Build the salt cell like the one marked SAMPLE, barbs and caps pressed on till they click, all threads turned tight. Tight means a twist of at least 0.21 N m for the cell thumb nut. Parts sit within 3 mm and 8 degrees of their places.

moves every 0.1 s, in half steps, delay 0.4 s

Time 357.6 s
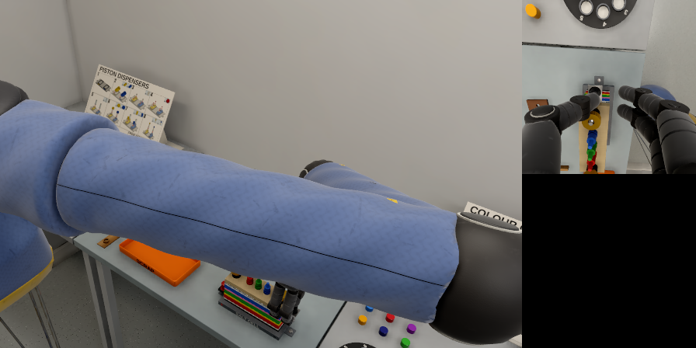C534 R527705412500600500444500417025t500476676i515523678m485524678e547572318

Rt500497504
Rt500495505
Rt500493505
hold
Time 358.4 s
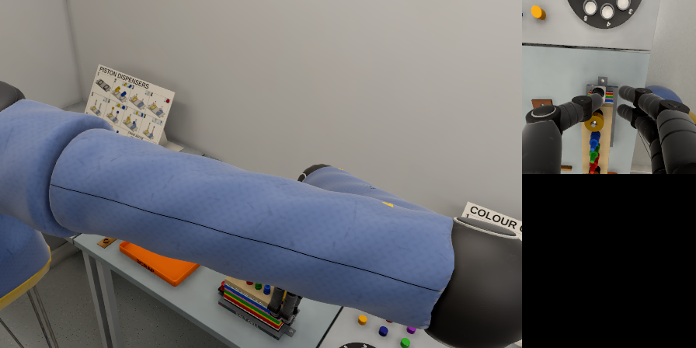C534 R528706413503600503444504417021t500479674i515523678m485524678e547573316

R495494497t500491504
R497490497
R496486501
R488478507t500502498
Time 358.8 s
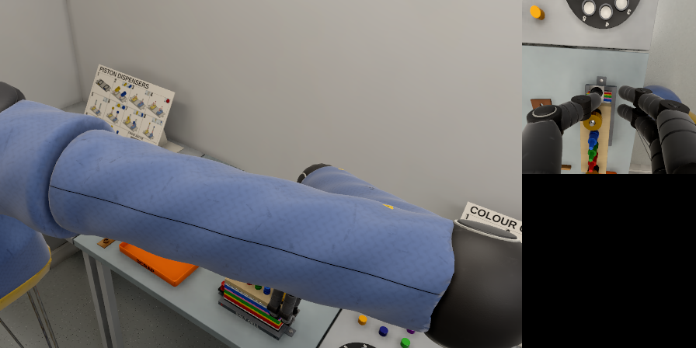C534 R527706412502600503444503417024t500476677i515523678m485524678e546573316

R476472512t500506497
R459470522t500506497
R446472533t500504498
R443478536
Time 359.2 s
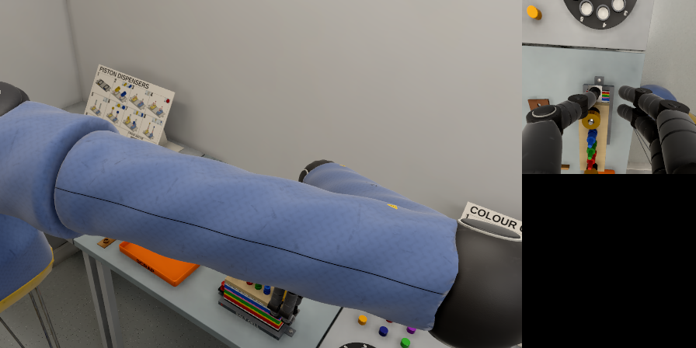C534 R527704412500600501444501417033t500468681i515523678m485524678e547573317

R445484537
R457494528
R471504517
R484510506
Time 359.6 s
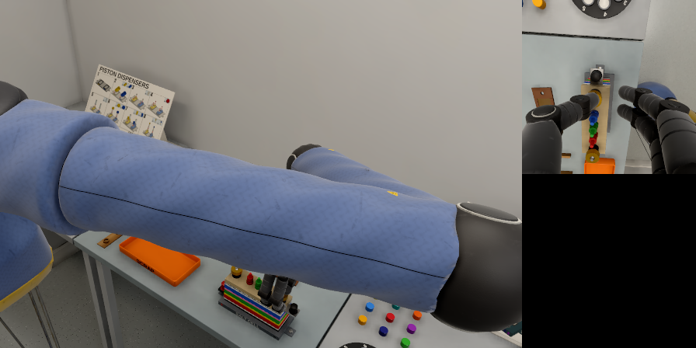C534 R520699416500600500444500417026t500474677i515523678m485524678e548571322

R494510500
R499512498
R498514499
R496520499t500499500e501502504
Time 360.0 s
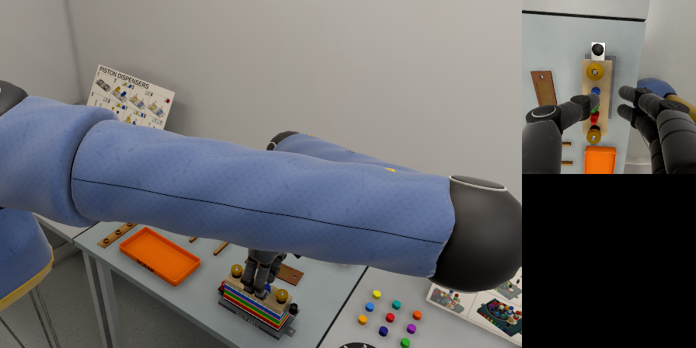C534 R512698423500600500444500417026t500475677i515523678m485524678e551571332

R497524497
R495528497t500496502
R495532495
Rt500494505
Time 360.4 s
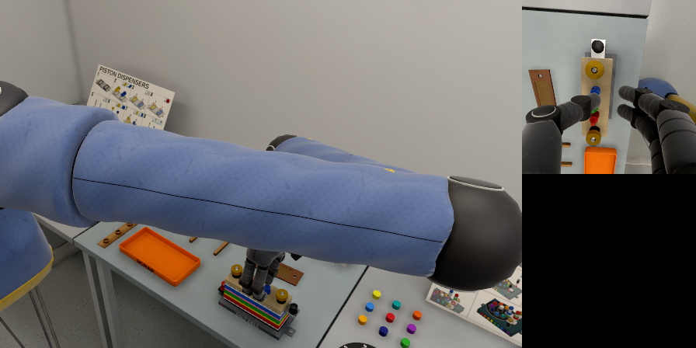C534 R511700423501600501444501417024t500477676i515523678m485524678e551572333

R494530492t500492506
Rt500491506
Rt500490506
Rt500489507
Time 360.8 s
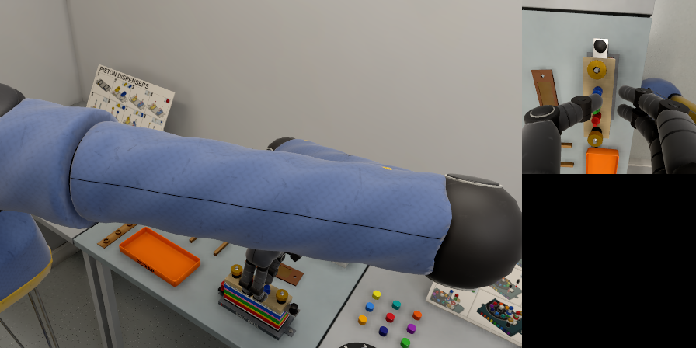C534 R512701424502600502444503417021t500479673i515523678m485524678e551572333

R494520492t500488507
R494510492t500487507
R493502494t500487506
R495496497
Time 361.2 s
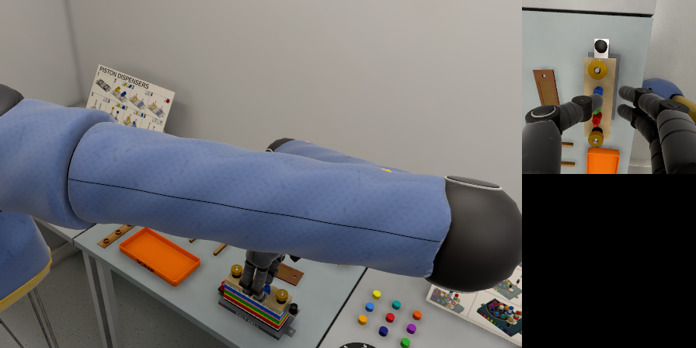C534 R512700424503600503444504417021t500480674i515523678m485524678e551572333

R496492499t500489503
R496488501t500494501
R483478508t500505497
R472476513t500508496
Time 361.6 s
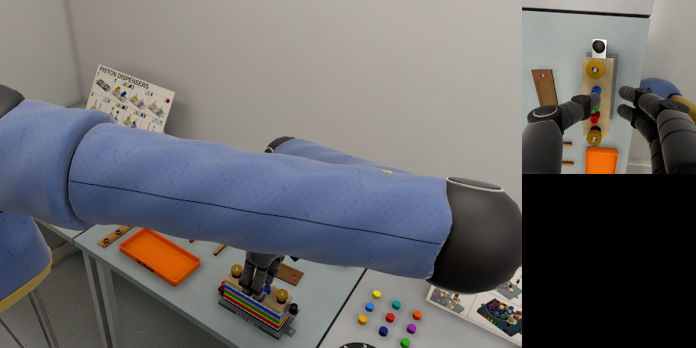C534 R511699423501600502444503417025t500476678i515523678m485524678e551572332

R469492515t500507497
R476512514
R485518508
R495514503
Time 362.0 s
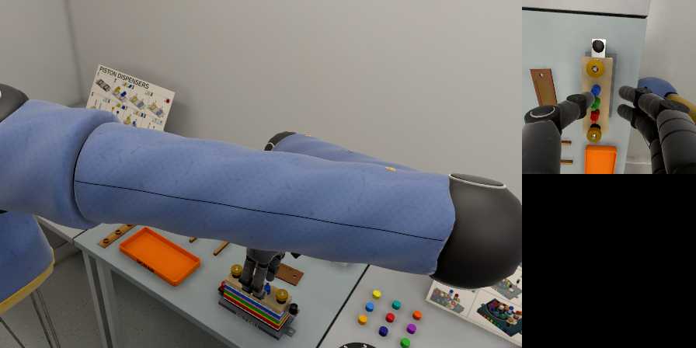C534 R510697424500600500444500417033t500468680i515523678m485524678e551571334

R498512499
R496514499
R494520498e504504501
R497526497
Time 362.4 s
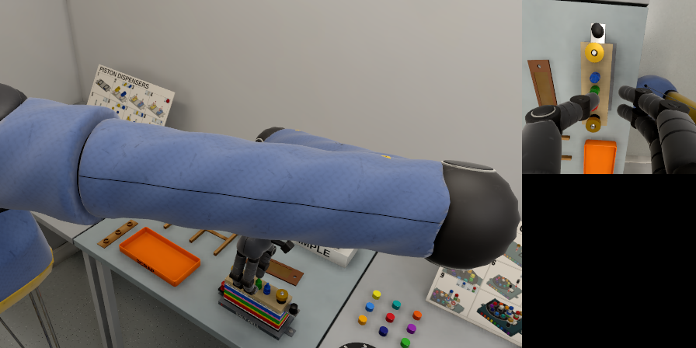C534 R506698426500600500444500417026t500474677i515523678m485524678e552571340

R497530497
R495534495t500496503
Rt500494504
R492532492t500492505
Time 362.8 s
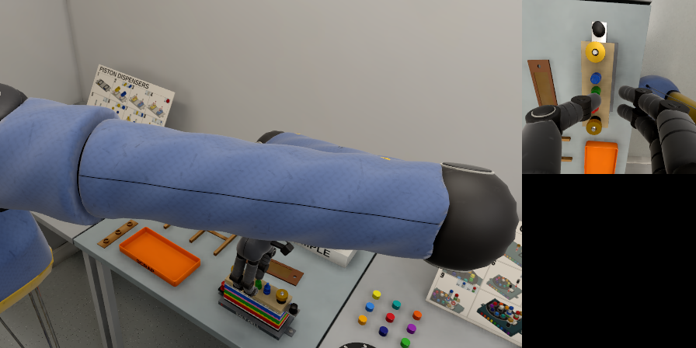C534 R506700427501600501444502417024t500477675i515523678m485524678e552572340

Rt500491506
Rt500490506
R492530492t500489507
R492520492t500488507
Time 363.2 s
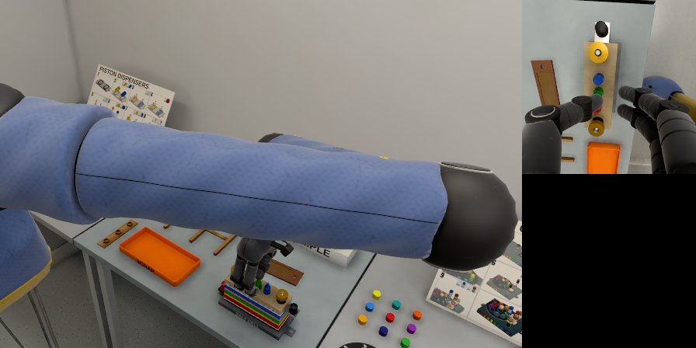C534 R506701428502600503444504417021t500480673i515523678m485524678e552572340

R492510492t500487507
R493502494t500488506
R495494497t500489505
R496492499t500490503
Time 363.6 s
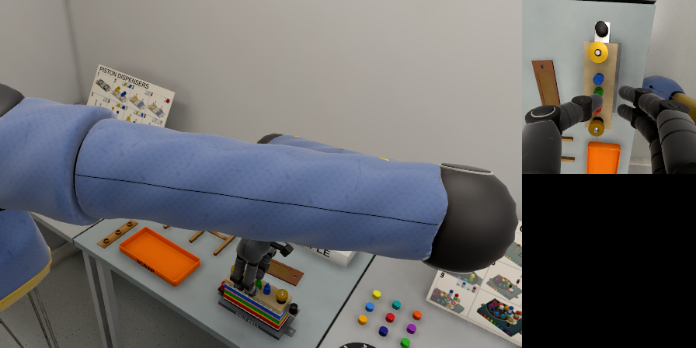C534 R506700428503600503444504417021t500480674i515523678m485524678e552572339

R495488503t500495501
R483478508t500506497
R472476513t500508496
R471492515
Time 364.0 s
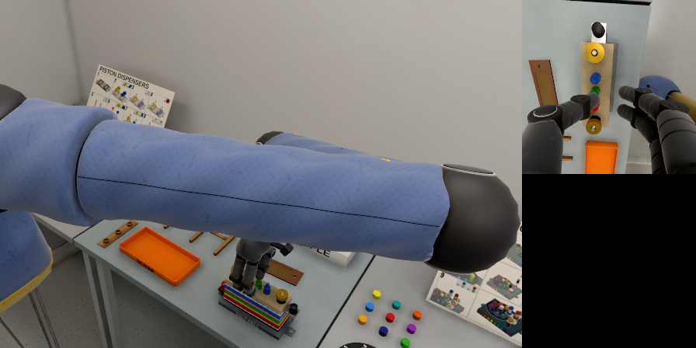C534 R506699426501600502444502417028t500472679i515523678m485524678e552572339

R476512514t500503498e504504530
R485518508e503504519
R493514502
R497512497
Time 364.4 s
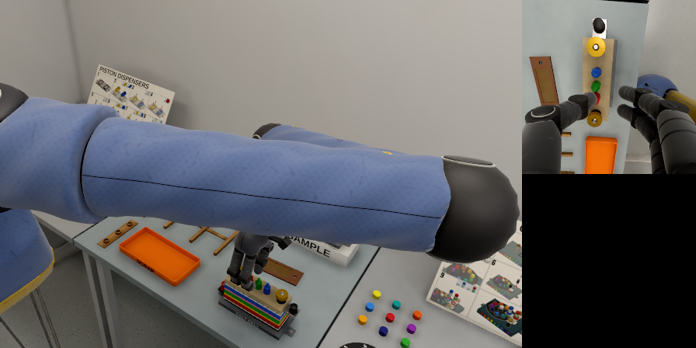C534 R503696428500600500444500417029t500472678i515523678m485524678e552570343

R497514497
R497518497
R497524497
R497530497t500498502
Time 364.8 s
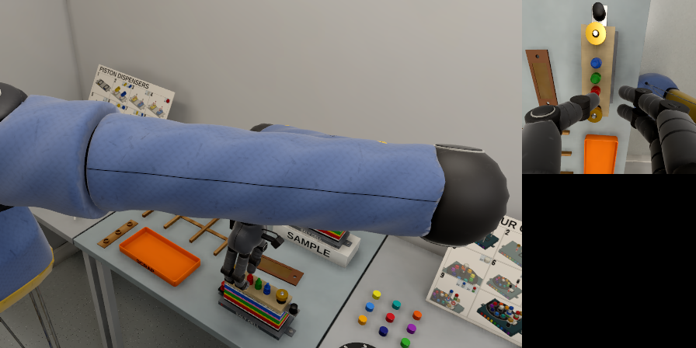C534 R501699430500600500444500417026t500475676i515523678m485524678e553571348

R495532495t500497503
R494532492t500495504
Rt500494505
Rt500493506
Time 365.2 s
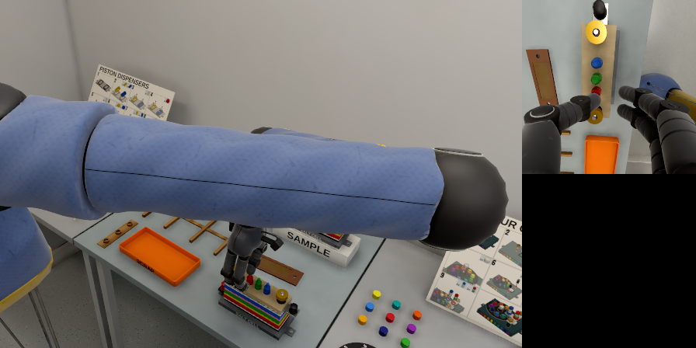C534 R501700431501600502444502417024t500477674i515523678m485524678e553572347

Rt500492506
R494530492t500491506
R492522492t500490506
R492512492t500489506
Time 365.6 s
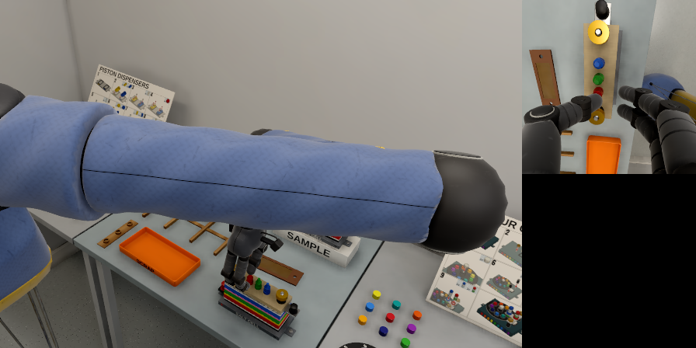C534 R501700431502600503444504417022t500479673i515523678m485524678e553572347

R493502494
R495494497t500490505
R497490497
R496486501t500496501
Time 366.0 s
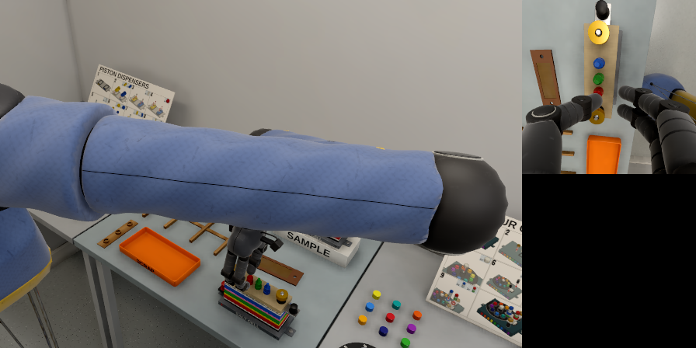C534 R501700431502600503444504417023t500478675i515523678m485524678e553572346

R489474503t500505497
R479464509t500507496e500482515
R463458521498494499500e503478536
R448466534498488499500t500502498e504482561
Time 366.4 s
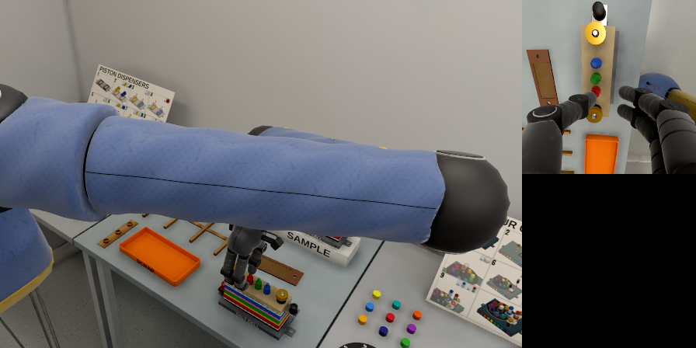C534 R501699430501600501444501417032t500468681i515523678m485524678e553572347

R442504540500484500500e500502577
R447552536500482500500e500524579
R461584523500484500500
R478586513500486500500
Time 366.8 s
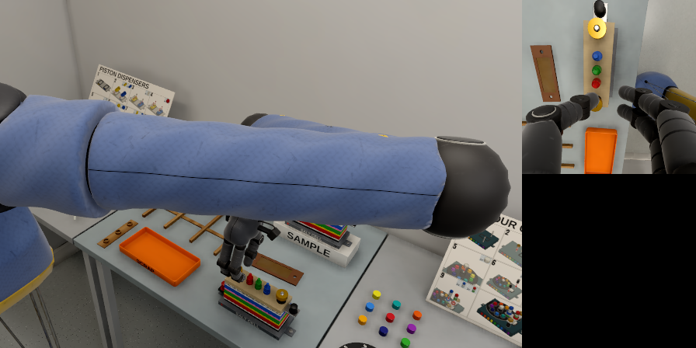C534 R497693432500600500445500416026t500474677i515523678m485524678e553568351

R487588503
R492576500502498501500
R494558498e498534499
R496540501e501520496
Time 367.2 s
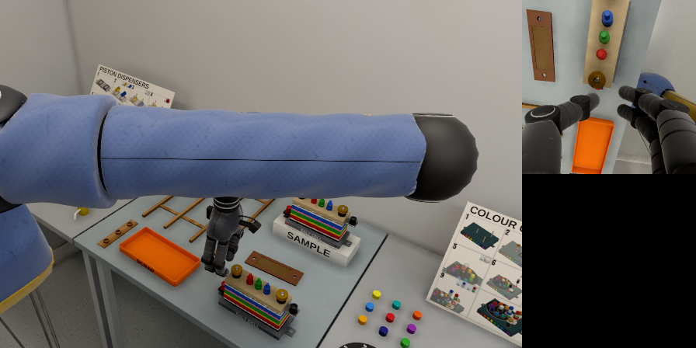C534 R487701440501600500456500410026t500475676i515523678m485524678e553572369

R498524501
R496514499
R498512499
R498514499
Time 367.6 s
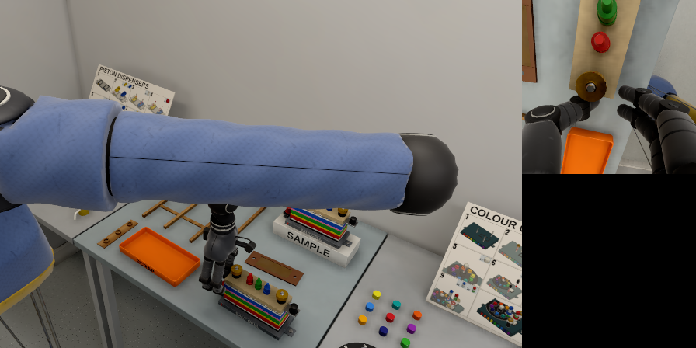C534 R485717440500600499459499409026t500475676i515523678m485524678e552582375

R497518497
R497524497
R497528495t500497503
R496532493
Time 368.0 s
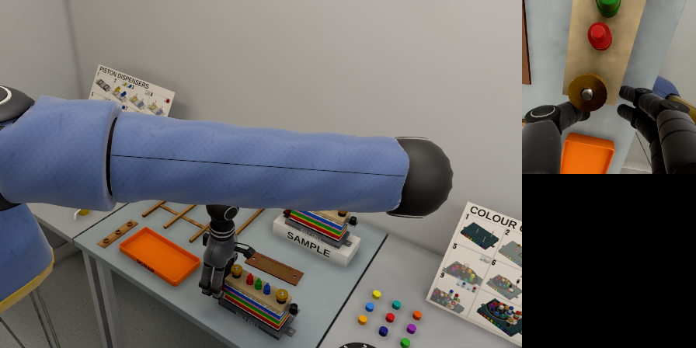C534 R485721441500600500459500409025t500476676i515523678m485524678e552584375

R494532490t500494505
R494532490t500493505
Rt500492506
Rt500491506
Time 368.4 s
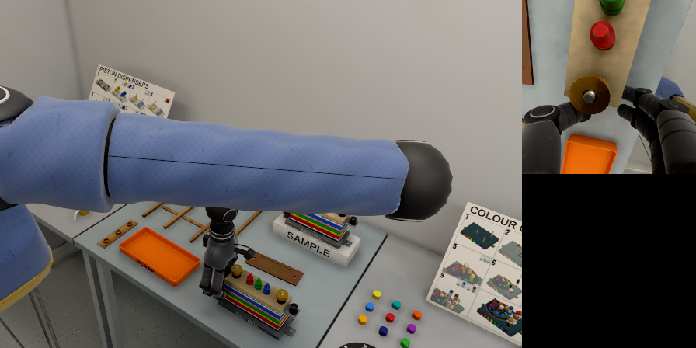C534 R486722442501600502459503409022t500479674i515523678m485524678e552585374

R494530490t500489507
R494522490t500488507
R494512490t500487507
R496504493
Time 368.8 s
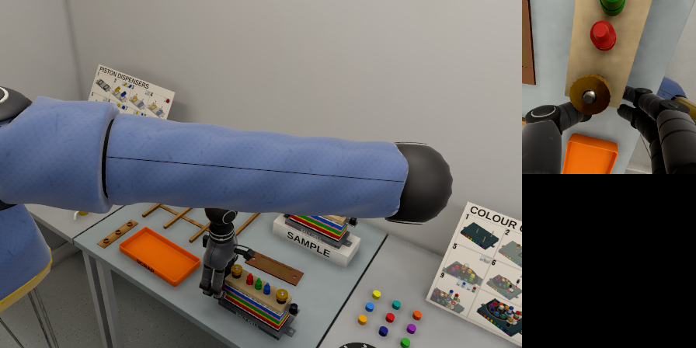C534 R486722442502600504459504409021t500480674i515523678m485524678e552585374

R497496495t500488504
R498492499
R498488501
R496474499t500503498e503480495
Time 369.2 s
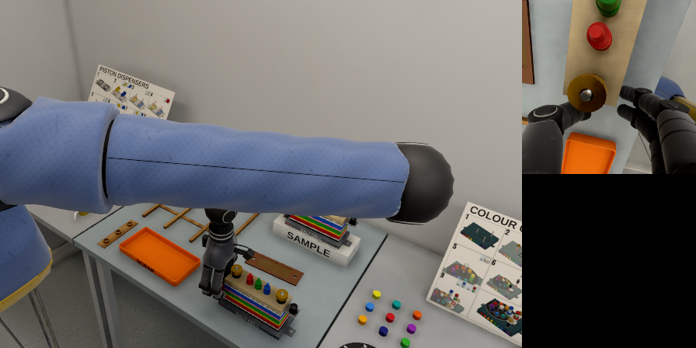C534 R485721441502600503459503409024t500477678i515523678m485524678e552585373

R494460498t500508497e504472493
R496452499500492500500t500508497
R498452499498482499500t500502498i500503500m500502500
R504452501498476499500t500491499i500511500m500511500
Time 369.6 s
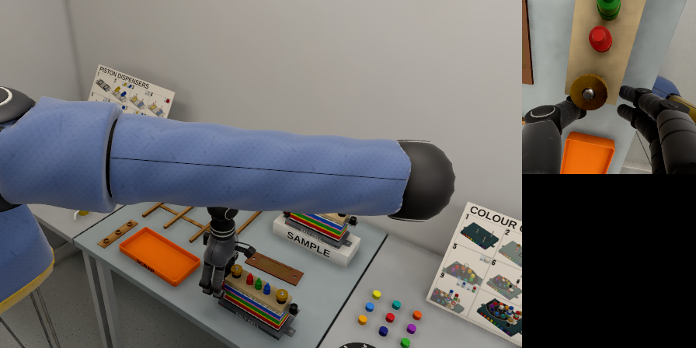C534 R485720441500600500459500409035t500466681i515523678m485524678e552584374

R505454503500472500500t500482499i500519500m500519500
R511454507500470500500t500476500i500525500m500525500
R517456507498468499500t500474499i500527499m500527499
R520458510500466500500t500481499i500520499m500520499e501468480
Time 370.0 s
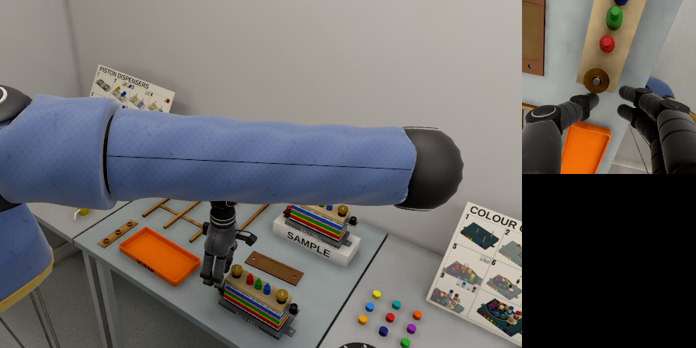C534 R485710441500600500467500406029t500473677i515525678m485525678e553578373

R522462512500464500500
R526464513500464500500t500496500i500505500
R530468512500464500500
R534470513500464500500
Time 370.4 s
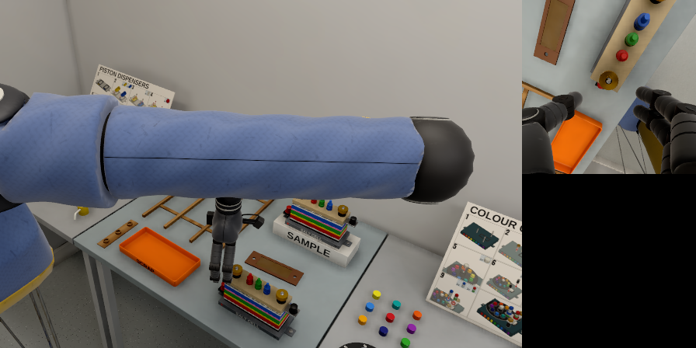C534 R489701442500600500489500401085t500445677i515553678m485553678e553573370

R533472515500462500500
R533474517500462500500
R535476518501462498500
R537478516501464498500e499484487
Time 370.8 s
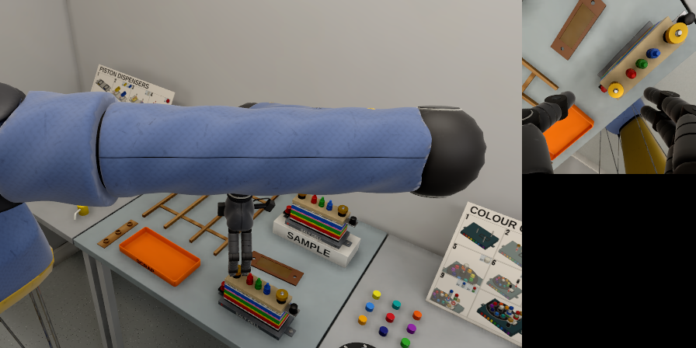C534 R495694445500600500516500401099t500438677i515561678m485560678e553567366

R537482516501464498500
R537484516500464500500
R539484519500466500500
R539486519501468498500
